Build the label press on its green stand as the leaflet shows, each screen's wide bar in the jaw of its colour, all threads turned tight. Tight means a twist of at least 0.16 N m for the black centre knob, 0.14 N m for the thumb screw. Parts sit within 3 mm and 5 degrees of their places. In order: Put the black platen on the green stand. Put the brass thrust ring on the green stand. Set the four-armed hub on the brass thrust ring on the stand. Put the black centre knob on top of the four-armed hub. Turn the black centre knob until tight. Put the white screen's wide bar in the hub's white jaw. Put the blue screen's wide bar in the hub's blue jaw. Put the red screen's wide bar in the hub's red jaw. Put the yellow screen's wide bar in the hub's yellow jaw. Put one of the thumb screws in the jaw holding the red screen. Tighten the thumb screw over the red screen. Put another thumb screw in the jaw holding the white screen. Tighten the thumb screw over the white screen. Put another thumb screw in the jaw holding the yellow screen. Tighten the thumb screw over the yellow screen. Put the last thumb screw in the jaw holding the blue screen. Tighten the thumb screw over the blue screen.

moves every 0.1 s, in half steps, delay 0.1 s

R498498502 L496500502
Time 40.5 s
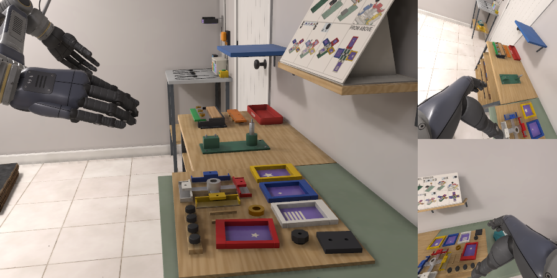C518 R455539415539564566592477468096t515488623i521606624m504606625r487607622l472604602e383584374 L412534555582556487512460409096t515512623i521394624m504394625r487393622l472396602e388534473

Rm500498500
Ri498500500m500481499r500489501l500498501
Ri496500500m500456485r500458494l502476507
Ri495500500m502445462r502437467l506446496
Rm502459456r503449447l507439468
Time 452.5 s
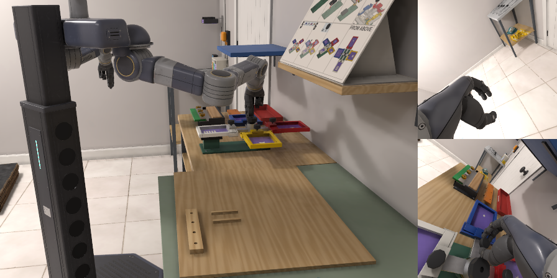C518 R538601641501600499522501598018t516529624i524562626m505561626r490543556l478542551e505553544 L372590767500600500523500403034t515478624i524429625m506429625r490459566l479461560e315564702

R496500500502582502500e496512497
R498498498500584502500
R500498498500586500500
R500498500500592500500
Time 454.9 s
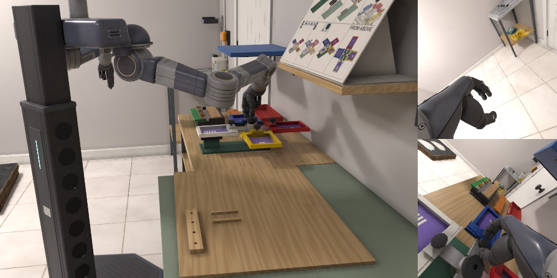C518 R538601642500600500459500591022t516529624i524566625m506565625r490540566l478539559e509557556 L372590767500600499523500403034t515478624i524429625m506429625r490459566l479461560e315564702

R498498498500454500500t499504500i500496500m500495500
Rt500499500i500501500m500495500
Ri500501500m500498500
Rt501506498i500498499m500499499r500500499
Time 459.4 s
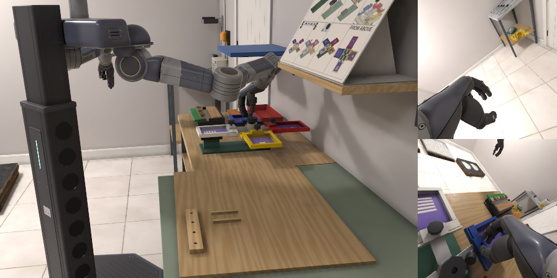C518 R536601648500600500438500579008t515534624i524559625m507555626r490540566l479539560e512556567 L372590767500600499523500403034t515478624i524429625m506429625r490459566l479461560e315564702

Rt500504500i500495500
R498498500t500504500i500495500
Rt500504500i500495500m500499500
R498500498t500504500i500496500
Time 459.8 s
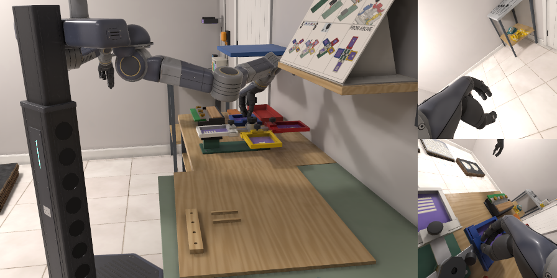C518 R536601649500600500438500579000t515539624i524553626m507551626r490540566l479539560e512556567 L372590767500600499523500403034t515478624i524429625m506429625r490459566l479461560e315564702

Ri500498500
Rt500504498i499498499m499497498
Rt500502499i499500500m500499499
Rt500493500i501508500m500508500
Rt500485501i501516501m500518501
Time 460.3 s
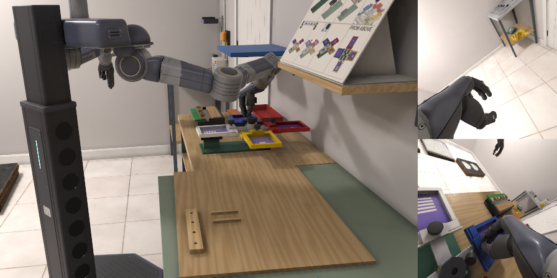C518 R536601649500600500438500579000t515540624i524553626m506552625r490540566l479539560e512556567 L372590767500600499523500403034t515478624i524429625m506429625r490459566l479461560e315564702

Rt500482500i500518500m500519500
hold
hold
hold
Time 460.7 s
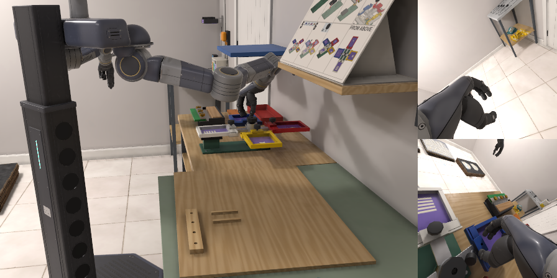C518 R536601649500600500438500579033t515523624i524570626m506571625r490540566l479539560e512556567 L372590767500600499523500403034t515478624i524429625m506429625r490459566l479461560e315564702

hold
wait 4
Rt500504501i500494500m500495500
hold
Rt500505500i500494500m500495500
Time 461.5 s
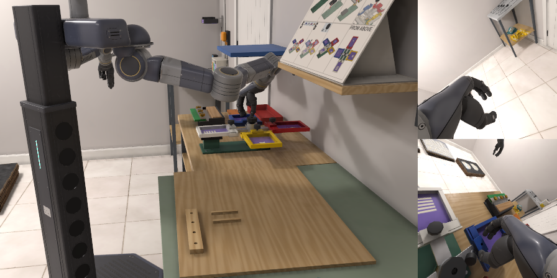C518 R536601649500600500438500579027t515525625i524567626m506567625r490540566l479539560e512556567 L372590767500600499523500403034t515478624i524429625m506429625r490459566l479461560e315564702

Rt500506500i500494500m500495500
Rt500505500i500494500m500495500
Rt499505500i500494500m500495500
Rt499505500i500494500m500495500
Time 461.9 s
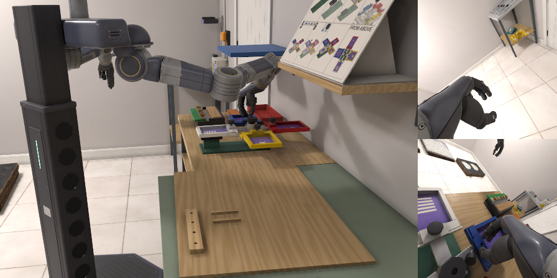C518 R536601649500600500438500579015t515531625i524560626m506562625r490540566l479539560e512556567 L372590767500600499523500403034t515478624i524429625m506429625r490459566l479461560e315564702

Rt500505500i500494500m500495500
Rt500505500i500493500m500495500
Rt500505500m500495500
Rt500505500i500496499m500495500
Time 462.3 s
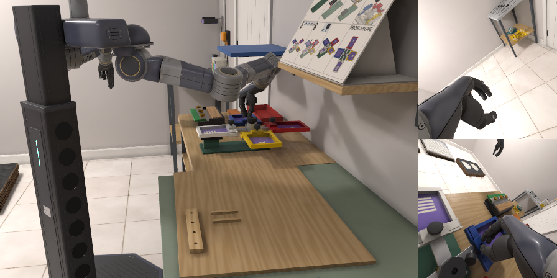C518 R536601649500600500438500579002t515537625i524552626m506555625r490540566l479539560e512556567 L372590767500600499523500403034t515478624i524429625m506429625r490459566l479461560e315564702

Rt500505500m500495500
Rt500502499i500499499m500499499
Rt500506498i499497499m500497499r500500499l500500499
Rt501510496i498495498m499496497r500500497l501500497
Rt501513496i498494498m499494498
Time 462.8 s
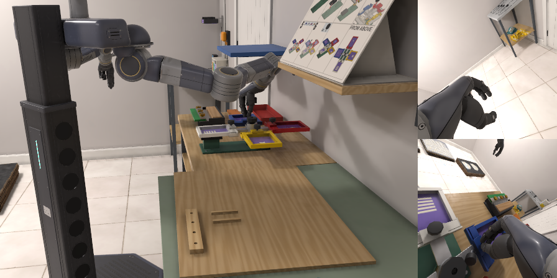C518 R536601649500600500438500579000t515541624i524550625m507551625r490540565l478539559e512556567 L372590767500600499523500403034t515478624i524429625m506429625r490459566l479461560e315564702

Rt501504499i500498499m500499499r500500497l501501497
Rt501501500i500501500m500501500l500500499
Rt500493501i501508501m501509501r500500501l500500501
Rt500484501i502517501m500517501r500500502
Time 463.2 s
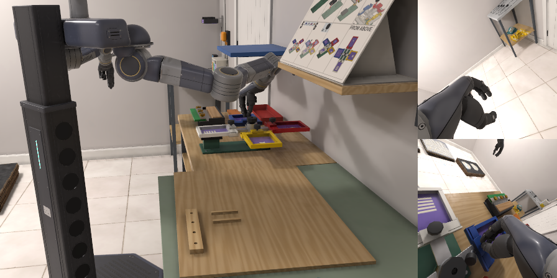C518 R536601649500600500438500579000t515541624i524552625m506553625r490540562l479539556e512556567 L372590767500600499523500403034t515478624i524429625m506429625r490459566l479461560e315564702

Rt500481501i500519500m500518501r500501503l500500503
Rt500486500m500512500r500500502l500500502
Rr500500502
Rl500500501
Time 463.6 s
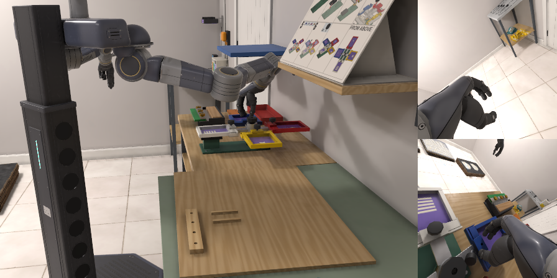C518 R536601649500600500438500579033t515523625i524571625m506571625r490540566l479539559e512556567 L372590767500600499523500403034t515478624i524429625m506429625r490459566l479461560e315564702

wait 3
R500498496
hold
hold
R500500498500498500500
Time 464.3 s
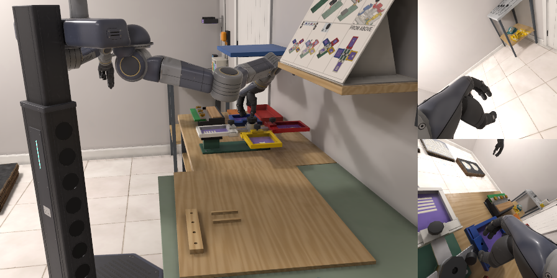C518 R536601648500600500438500579034t515522625i524571625m507571625r490540566l478539560e512556567 L372590767500600499523500403034t515478624i524429625m506429625r490459566l479461560e315564702

Rt500507500i500495500m500495500
R498498498
Ri500494500m500495500
Rt500505500i500494500m500495500
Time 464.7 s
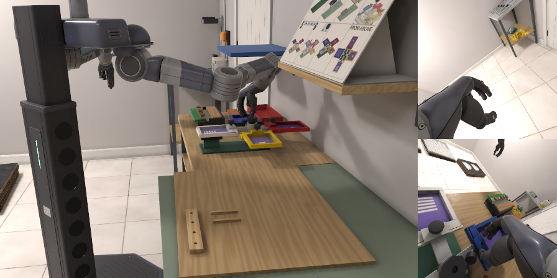C518 R536601648500600500438500578024t515528625i524567626m507567625r490540566l478539560e512556567 L372590767500600499523500403034t515478624i524429625m506429625r490459566l479461560e315564702

Rt500505500i500494500m500495500
Rt500505500i500494500m500495500
Rt500505500i500494500m500495500
Rt500505500i500494500m500495500
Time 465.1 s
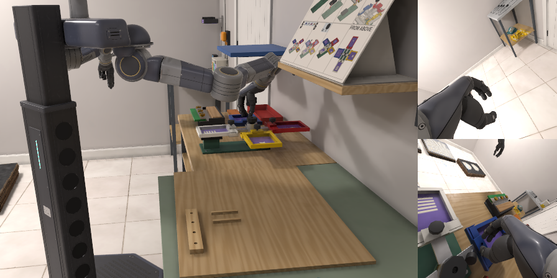C518 R536601648500600500438500578012t515533625i524560626m507561625r490540566l478539560e512556567 L372590767500600499523500403034t515478624i524429625m506429625r490459566l479461560e315564702

Rt500505500i500494500m500495500
Rt500505500i500494500m500494500
Rt500506500i500495500m500494500
Rt500502499i499497499m500498499
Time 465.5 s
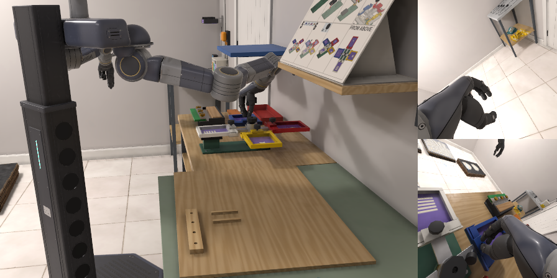C518 R536601648500600500438500578000t515539625i524553626m507554626r490540566l478539560e512556567 L372590767500600499523500403034t515478624i524429625m506429625r490459566l479461560e315564702

Rt500507497i499495498m500497498r500500499l500500499
Rt501511496i498494498m499495498r500500497l500500497
Rt501510497i499495498l501500497
Rt501504499i499498499m500498500r500500497
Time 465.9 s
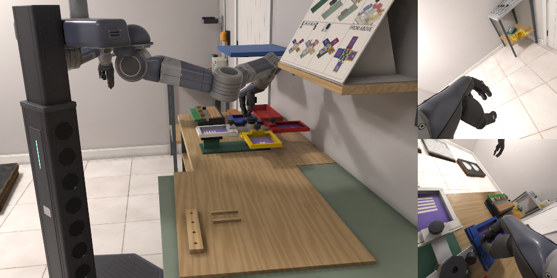C518 R536601648500600500438500578000t515543624i524550626m506551625r490540564l479539557e512556567 L372590767500600499523500403034t515478624i524429625m506429625r490459566l479461560e315564702

Rr500500497l501501498
R500496498m500499499
R500492498r500501498l500501498
R498486498500502500500l500500499
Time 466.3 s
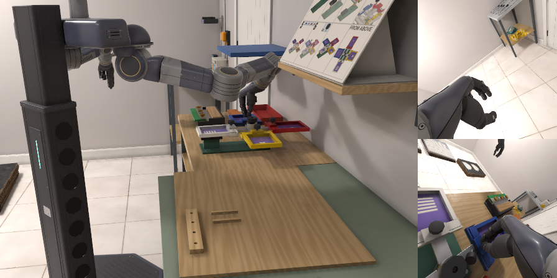C518 R536600648500600500438500578000t515542624i524551625m506551625r490541561l479540555e512555567 L372590767500600499523500403034t515478624i524429625m506429625r490459566l479461560e315564702

R498480498500504500500
R500476498498508502500t500502500i500499500m500501500l500500501e502482496
R502478496496516502500t500494501i501507501m500507501r500500502l500500502
R503484494494524503500t500485501i501516501m500515501l500499504
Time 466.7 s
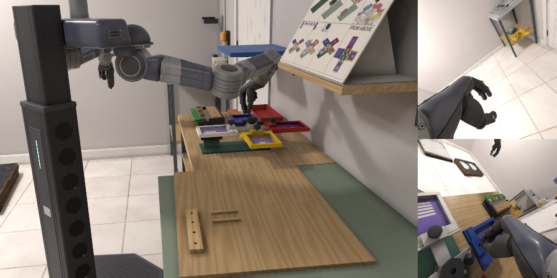C518 R536596648499600499443501582000t515542624i524552626m506554625r490541561l479540555e512552566 L372590767500600499523500403034t515478624i524429625m506429625r490459566l479461560e315564702

R501492494493532505500t500482500i500517499m500516500l500499504
R503494494493536505500i499512499r500500502l500499503
R503494492493536505500
R503494492491536505500t500498500r500500502e498488484
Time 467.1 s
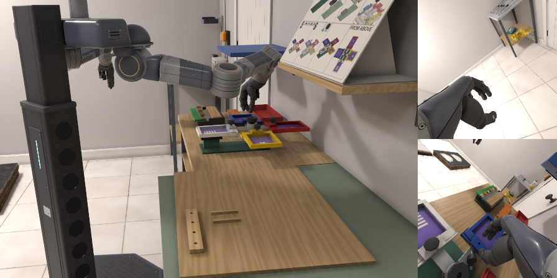C518 R537594647494600494466504594029t515525624i524569625m506569625r490541564l478539559e511552562 L372590767500600499523500403034t515478624i524429625m506429625r490459566l479461560e315564702

R503496492491536505500r499500502e498486484
R503496494493536505500e498484484
R503496492493536505500r500499501
R503494492491538505500
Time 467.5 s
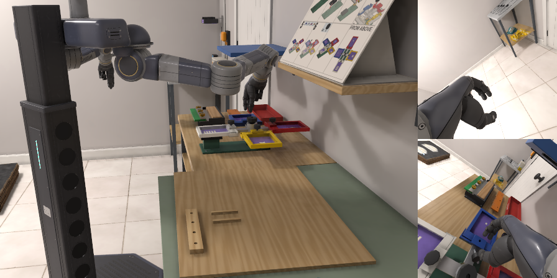C518 R537594645488599489492510599030t515524625i523569625m506570625r490541565l478539560e511548558 L372590767500600499523500403034t515478624i524429625m506429625r490459566l479461560e315564702

R503496492491538507500
R503496494493536507500
R503494494493536505500
R503494492491536505500e499474492
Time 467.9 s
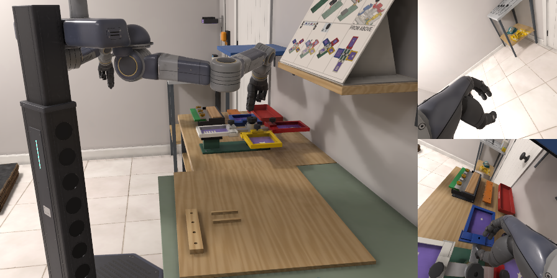C518 R538593644480597487519516597030t515524625i523569625m506570625r490540566l478539560e510546556 L372590767500600499523500403034t515478624i524429625m506429625r490459566l479461560e315564702

R503496492491536505500
R503496492491536505500
R503496492493536505500
R503494492493536505500
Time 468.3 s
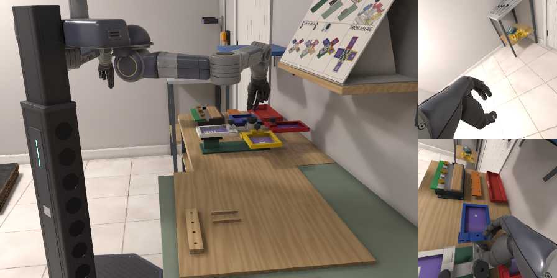C518 R539592642473595487544524587030t515524625i523569625m506570625r490540566l478539560e510541554 L372590767500600499523500403034t515478624i524429625m506429625r490459566l479461560e315564702

R503494490491536505500
R503496490491536505500e500472504
R503496492493536505500
R503496492493536505500
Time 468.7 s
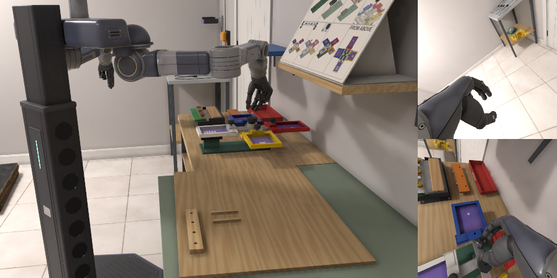C518 R539591641466593490564531570030t515524625i523569625m506570625r490540566l478539560e510536554 L372590767500600500523500403034t515478624i524429625m506429625r490459566l479461560e315564702

R503496492491536507500
R503496492491534507500
R503496492493532505500
R501496494494526503500e501482510
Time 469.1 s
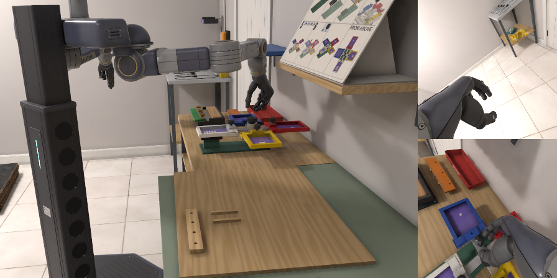C518 R540591639459591494578538549030t515524625i523569625m506570625r490540566l478539560e510532556 L372590767500600499523500403034t515478624i524429625m506429625r490459566l479461560e315564702

R499496494496516502500
R500498496498508500500
R500500498498504500500
hold
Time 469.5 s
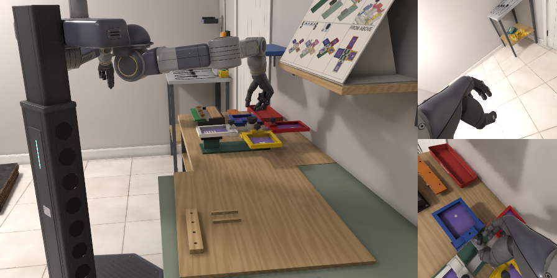C518 R540590639458591495582540541030t515524625i523569625m506570625r490540566l478539560e510530556 L372590767500600499523500403034t515478624i524429625m506429625r490459566l479461560e315564702

hold
Rt500499500i500502501m500499500
Rt500492501i499511502m499492496
Rt500479502i496524502m499478478
Rt500469499i495530498m500478463
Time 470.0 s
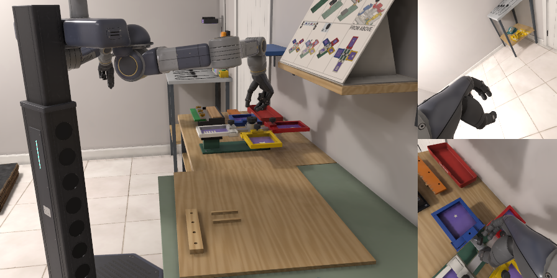C518 R540590639458591495582540541035t515520625i523576627m506564622r490540566l478539560e510530557 L372590767500600500523500403034t515478624i524429625m506429625r490459566l479461560e315564702

Rt501472497i494524496m500487460
Ri497514496m500494474
Rt500493498i497505498m501499488
Rm500499494
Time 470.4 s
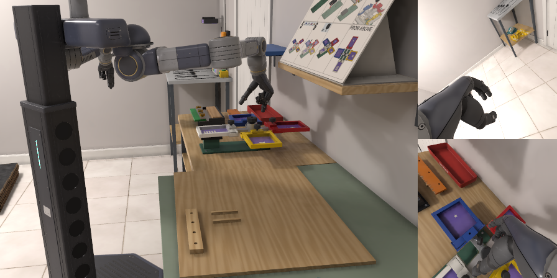C518 R540590639458591495582540541071t516489623i517605624m506544579r490540566l478539560e510530557 L372590767500600499523500403034t515478624i524429625m506429625r490459566l479461560e315564702

hold
hold
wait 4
Rt500509502i499491502
Rt500517502i499482502
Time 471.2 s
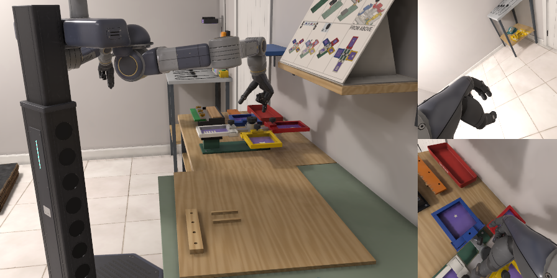C518 R540590639458591495582540541071t515488623i516605624m506544574r490540566l478539560e510530557 L372590767500600499523500403034t515478624i524429625m506429625r490459566l479461560e315564702

R498502496i500483501
R498504496t500511500i500488500
R500504498502498500500t500508499
R500504498t500510499i500489500
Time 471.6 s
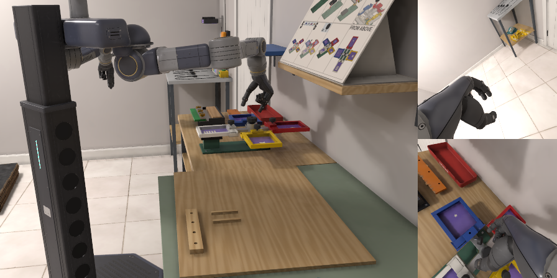C518 R540591639458591495582540541044t515506625i515586625m506544574r490540566l478539560e510531556 L372590767500600499523500403034t515478624i524429625m506429625r490459566l479461560e315564702

R500506498t500511500i500488500
R498508498t500511500i500489500
R498508498t500509500i500495500
R498508498t500499500i500497500
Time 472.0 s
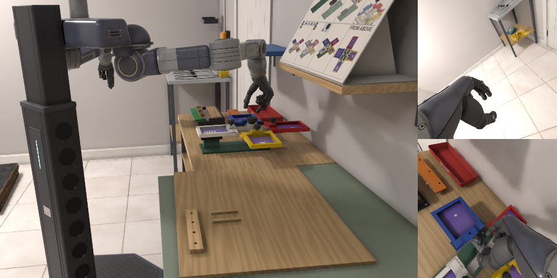C518 R540593639458591495581540542025t515519624i515573625m506544574r490540566l478539560e510532556 L372590767500600499523500403034t515478624i524429625m506429625r490459566l479461560e315564702

R500508498t501503499i501492499m500500498r500500499l501500499
R500508498t500499500i500499500m501500500r500500501l501500500
R498508498t500506499i500496499m501500500r500500499
R498508498t499502500i499502500m500500501r500500501
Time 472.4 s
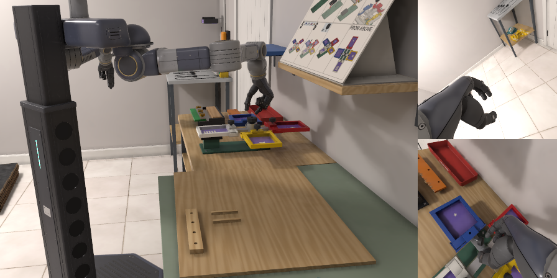C518 R540595639458591495581540542021t515521624i516570625m506544573r490540566l479539559e511533556 L372590767500600499523500403034t515478624i524429625m506429625r490459566l479461560e315564702

R500508498t500503500i500497500r499500500
R500508498t500499501i500502501r500500501
R500508498
R498508498
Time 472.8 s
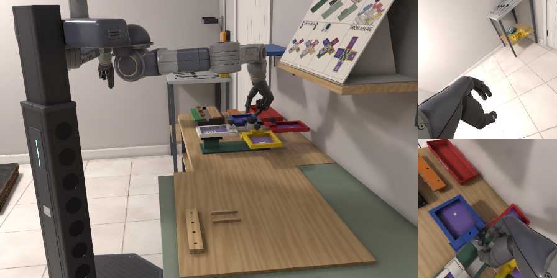C518 R540597639458591495581540542019t515523624i515570626m506544574r490540566l479539559e511534556 L372590767500600499523500403034t515478624i524429625m506429625r490459566l479461560e315564702

R498506498
R498504498
hold
hold
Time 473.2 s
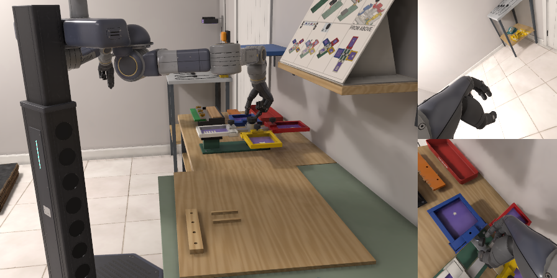C518 R540598639458591495581540542020t515522625i515571626m506544574r490540566l479539560e511535556 L372590767500600499523500403034t515478624i524429625m506429625r490459566l479461560e315564702

hold
R500502498i500501500
R500508500500502502500
R498514500
R498516498e503504508
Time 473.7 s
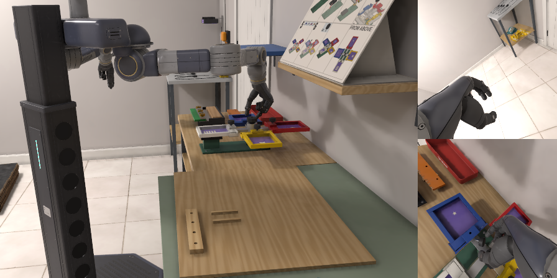C518 R540599639457590496581541541021t515522625i516571626m506544574r490540566l479539560e511536556 L372590767500600500523500403034t515478624i524429625m506429625r490459566l479461560e315564702

R498518498e503502508
R498518498
R498518498
R500514498
